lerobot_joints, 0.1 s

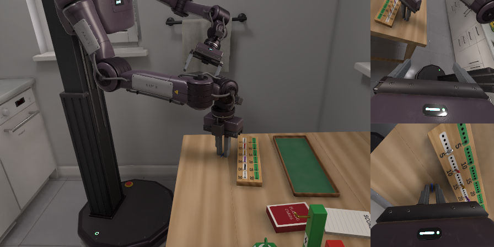R joints 20 6 9 67 -52 -86 -28, 528 -264 12, 0 0 -100, 94 -35 0, 15. L joints 51 47 -69 98 -62 20 -124, 402 41 173, -24 -75 -62, -91 -5 40, 110. Torso joints 834. Camera 619 -1030 489, -23 87 -44, 97 23 -6
{"right_j1.pos": 19.9, "right_j2.pos": 6.5, "right_j3.pos": 8.8, "right_j4.pos": 66.8, "right_j5.pos": -52.0, "right_j6.pos": -85.8, "right_j7.pos": -28.3, "right_grip.pos": 13, "left_j1.pos": 50.8, "left_j2.pos": 47.4, "left_j3.pos": -68.8, "left_j4.pos": 98.0, "left_j5.pos": -61.9, "left_j6.pos": 20.3, "left_j7.pos": -123.6, "left_grip.pos": 100, "t1.pos": 833.6}

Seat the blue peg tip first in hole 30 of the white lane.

{"right_j1.pos": 19.9, "right_j2.pos": 6.6, "right_j3.pos": 8.5, "right_j4.pos": 66.5, "right_j5.pos": -51.8, "right_j6.pos": -85.5, "right_j7.pos": -28.3, "right_grip.pos": 0, "left_j1.pos": 50.8, "left_j2.pos": 47.3, "left_j3.pos": -68.9, "left_j4.pos": 98.0, "left_j5.pos": -61.9, "left_j6.pos": 20.3, "left_j7.pos": -123.6, "left_grip.pos": 100, "t1.pos": 833.6}
